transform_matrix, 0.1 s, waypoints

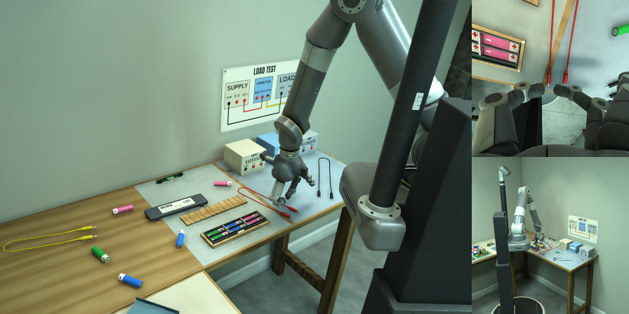R 295 284 66, 8 -7 -99, 77 -63 11, 14, tips 0 -22 157, 30 123 158, 0 16 160, -30 123 158. Base. Camera -712 508 753, 88 -5 -47, -2 -100 6
matrix: 0.637 0.766 0.084 0.295 0.771 -0.634 -0.066 0.284 0.003 0.107 -0.994 0.066; gripper: 0.014; thumb: 0.000 -0.022 0.157; index: 0.030 0.123 0.158; middle: 0.000 0.016 0.160; ring: -0.030 0.123 0.158
base: 0.000 0.000 0.000

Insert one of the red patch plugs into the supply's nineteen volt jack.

matrix: 0.636 0.767 0.084 0.295 0.772 -0.633 -0.066 0.284 0.003 0.107 -0.994 0.067; thumb: 0.000 -0.020 0.158; index: 0.030 0.125 0.157; middle: 0.000 0.018 0.161; ring: -0.030 0.125 0.157
base: 0.001 0.000 0.000
